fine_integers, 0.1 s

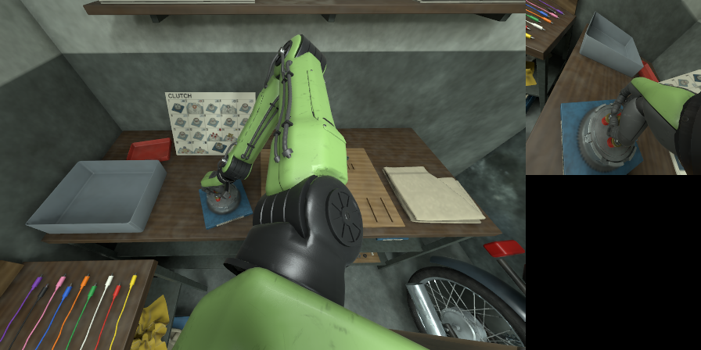R 383 -315 96, 0 0 -100, 100 7 0, 0, tips 16 35 107, 20 55 109, 6 44 71, -10 41 63. Base. Head -66 52. Camera 80 -68 670, 25 -56 -79, -91 -41 0
38253,-31541,9641,-21373,-22993,51,0,1585,3508,10689,1981,5480,10872,638,4439,7053,-963,4142,6299,0,0,0,-11527,9089

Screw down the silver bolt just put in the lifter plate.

38220,-31586,9542,-21386,-22997,41,53,1904,4066,10405,1992,4886,10559,636,4439,7064,-959,4141,6220,-2,0,-2,-11523,9089
